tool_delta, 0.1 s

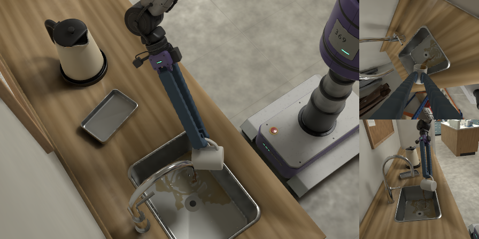R 20 1233 547, 36 74 -56, 18 54 82, 13. Camera 1383, -3 90 44, 100 3 0

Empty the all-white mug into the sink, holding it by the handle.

R505498499507495516487
